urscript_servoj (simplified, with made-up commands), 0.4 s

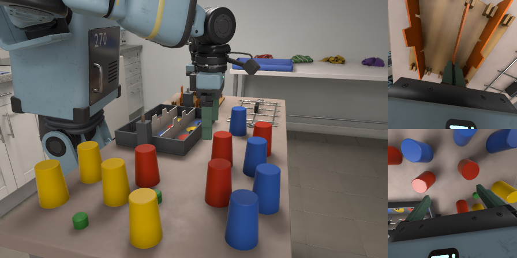R joints 110 58 -114 97 -85 76 -138, 458 -366 158, 0 0 -100, -8 -100 0, 110. L joints 106 54 -125 115 -98 62 -30, 376 281 67, 0 0 -100, 100 -3 0, 4. Torso joints 515. Base. Camera 483 -964 386, -10 92 -37, 99 10 -1
right: servoj([1.9255, 1.0210, -1.9873, 1.6998, -1.4874, 1.3295, -2.4128])
right: rq_move(0)
left: servoj([1.8568, 0.9368, -2.1872, 2.0112, -1.7094, 1.0826, -0.5187])
left: rq_move(246)
set_torso([0.515])
set_base([0.000, 0.000, 0.0000])

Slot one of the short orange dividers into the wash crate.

left: servoj([1.8679, 0.9423, -2.1824, 2.0187, -1.7003, 1.0938, -0.5213])
left: rq_move(255)
